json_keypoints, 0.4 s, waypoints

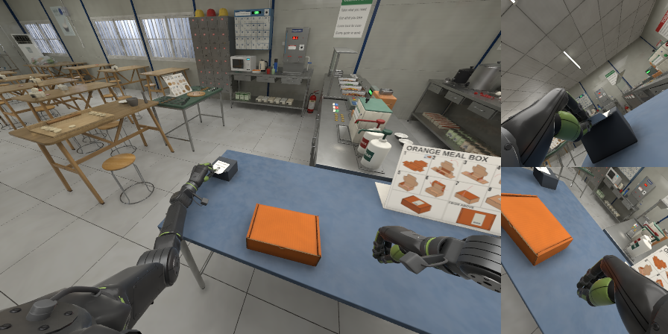R 413 -252 156, -2 0 -100, 94 34 -2, 0, tips 15 41 124, 21 51 126, 4 50 125, -12 51 122, -28 90 109. L 688 401 92, 88 -11 -47, -47 5 -88, 0, tips 15 -40 123, 21 -50 125, 4 -52 125, -12 -47 121, -28 -50 109. Base. Camera 107 25 627, 76 23 -61, 29 -96 0
{"right": {"points": [415.5, -252.5, 275.8, 403.9, -255.6, 156.0, 422.7, -248.7, 155.7], "thumb": [15.0, 40.7, 124.4], "index": [21.3, 50.8, 125.7], "middle": [4.5, 49.8, 125.0], "ring": [-12.1, 50.6, 122.0], "little": [-27.6, 90.2, 108.9]}, "left": {"points": [582.8, 413.4, 148.1, 683.4, 401.1, 83.0, 692.7, 400.1, 100.7], "thumb": [14.7, -39.8, 123.4], "index": [20.9, -49.7, 125.3], "middle": [3.7, -51.9, 124.7], "ring": [-12.0, -47.2, 120.9], "little": [-27.7, -49.9, 109.4]}, "base": [0.0, 0.0, 0.000]}

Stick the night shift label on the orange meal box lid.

{"right": {"points": [416.4, -252.4, 275.6, 404.8, -255.6, 155.8, 423.6, -248.7, 155.5], "thumb": [15.7, 44.5, 123.2], "index": [20.7, 47.4, 124.3], "middle": [4.5, 49.8, 125.1], "ring": [-12.2, 51.1, 122.0], "little": [-27.1, 90.5, 108.9]}, "left": {"points": [546.1, 418.4, 186.3, 644.7, 406.2, 118.3, 654.6, 405.2, 135.7], "thumb": [16.3, -52.5, 118.6], "index": [20.4, -45.9, 122.6], "middle": [4.0, -49.1, 123.4], "ring": [-11.8, -46.2, 120.4], "little": [-27.7, -50.6, 109.4]}, "base": [-0.3, 0.0, 0.000]}
